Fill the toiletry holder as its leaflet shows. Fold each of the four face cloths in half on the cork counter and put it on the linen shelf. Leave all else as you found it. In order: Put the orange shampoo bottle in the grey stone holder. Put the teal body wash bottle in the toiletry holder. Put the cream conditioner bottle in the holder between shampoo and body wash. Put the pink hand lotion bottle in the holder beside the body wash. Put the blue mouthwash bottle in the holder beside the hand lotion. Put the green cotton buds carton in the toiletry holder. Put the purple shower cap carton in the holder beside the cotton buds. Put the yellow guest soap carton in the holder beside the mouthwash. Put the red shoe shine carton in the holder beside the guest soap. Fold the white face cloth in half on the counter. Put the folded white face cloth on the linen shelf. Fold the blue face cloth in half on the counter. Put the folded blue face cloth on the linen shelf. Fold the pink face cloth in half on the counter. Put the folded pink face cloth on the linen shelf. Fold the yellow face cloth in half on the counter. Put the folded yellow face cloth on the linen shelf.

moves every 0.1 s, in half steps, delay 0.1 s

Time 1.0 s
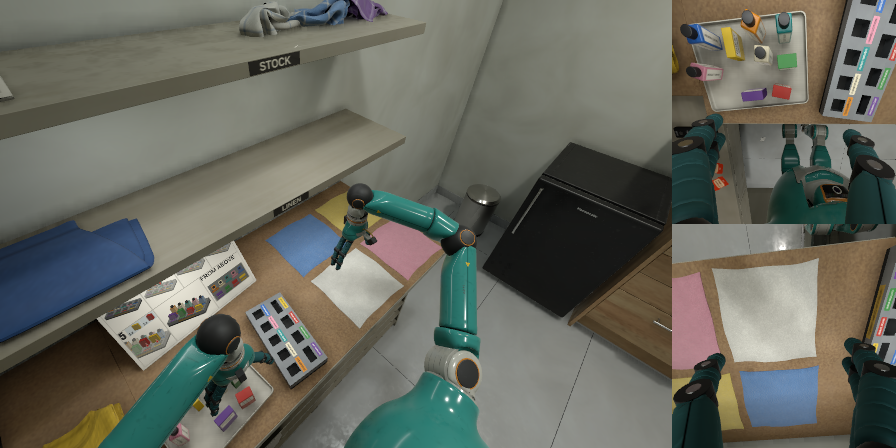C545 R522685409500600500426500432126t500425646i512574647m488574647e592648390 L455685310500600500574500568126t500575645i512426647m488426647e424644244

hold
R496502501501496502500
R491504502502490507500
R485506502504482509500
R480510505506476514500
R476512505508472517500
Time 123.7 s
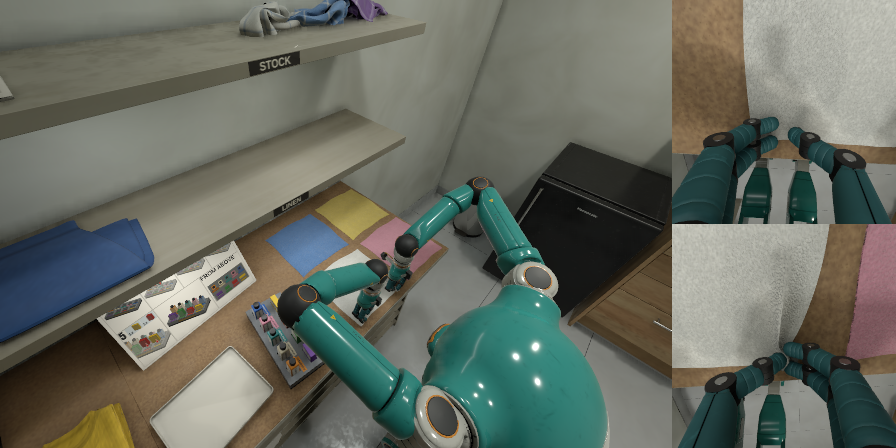C545 R564731408502600502571497570000t500494641i512507644m488507643e622644443 L536732381498600499571502570005t500511644i512488645m488488645e488642334

Rt500512494i500488495m500489496 L503502503t500483491i500515494m500515494
R496500499t500514493i500486494m500487495 L503500503t500486493i500512495m500513495
R497500497t500515492m500487494 L503500503t500510506i500494504m500494504
Rt500516492i500486494m500487494 L503500503t500507506i500497504m500497504
R499502498i500485493 L503500503t500505505i500499503m500499503
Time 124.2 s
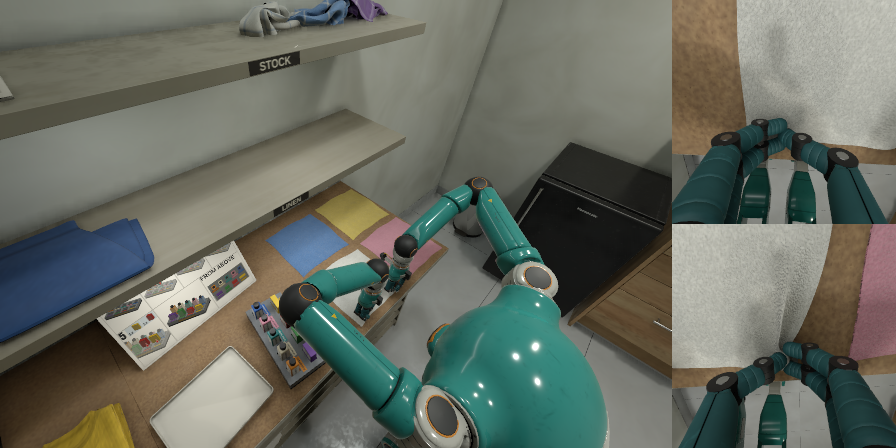C545 R564731407502600502571497570000t500495641i512507644m488506644e621644443 L537732382498600499571502570000t500507643i512494645m488494645e488643335

Rt500516491m500486494 Lt500500502i500501502m500501502
R498502499t500516491 Lt500498501i500503501m500503501
Ri500484493m500485493 Lt500497500i500504500m500504500
Lt500496500i500505500m500505500
Lt500497499i500503499m500503499
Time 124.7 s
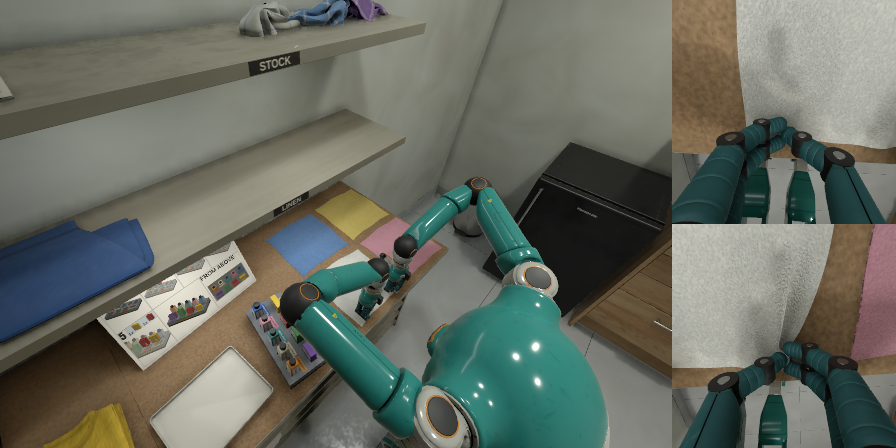C545 R563731407502600502571497570000t500495642i512507645m488506644e621644443 L537731382498600498571503570000t500505646i512496647m488496647e489642335

Ri500484492 Lt500488494i500511495m500511495
Rt500517490 L501502502t500479487i500518490m500519490
L501498502t500476484i500520489m500521488
L502492501t500478486
L500488500t500480487i500517491m500518490
L497492497t500489493i500509495m500510494
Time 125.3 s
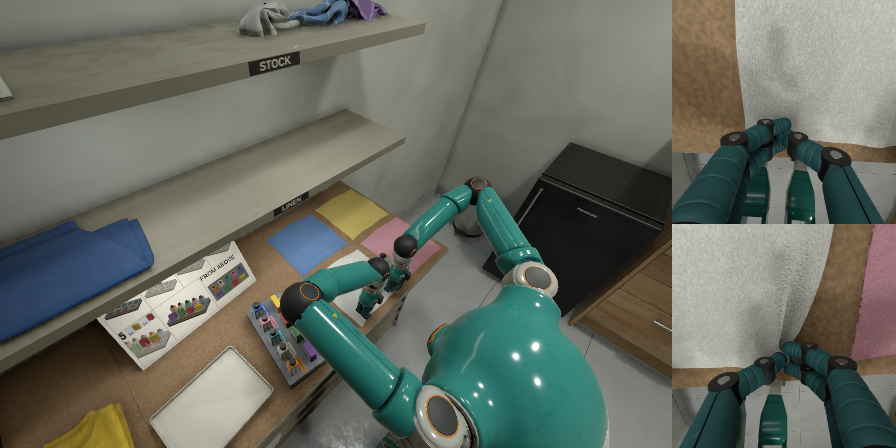C545 R563731407502600502571497570000t500495642i512507645m488506644e621644443 L538730382498600499571502570000t500500643i512500645m488499646e489642335

Lt500502499i500498499m500499499
L497500497501500498500t500513502i500488501m500489501
L497500497t500509502i500492501m500493501
L495500496t500513502i500488501m500488501
L495500496t500506501i500494501m500494501
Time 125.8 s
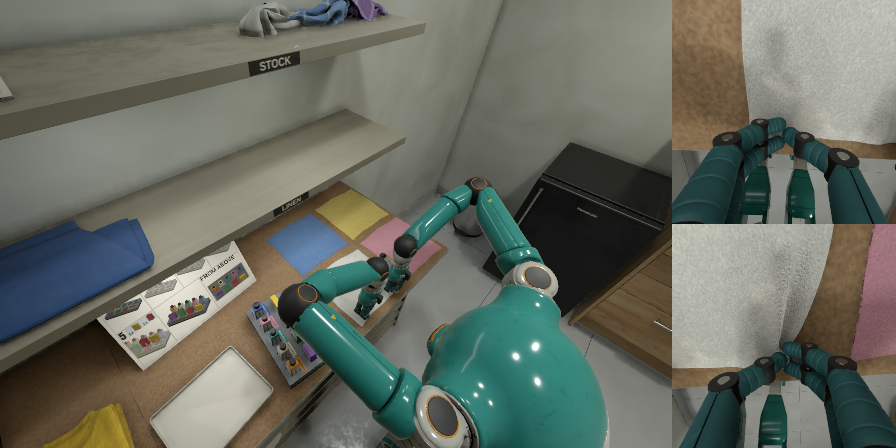C545 R563731407502600502571497570000t500495642i512507645m488506644e621644443 L537729381499600499571501570002t500510645i512491646m488491646e487642333

L495500496502500499500t500508500i500492500m500492500
L497500497
L497500497t500506500i500494500m500494500
L497500497t500505500i500495500m500495500
L495500496501500498500t500505500i500495500m500495500
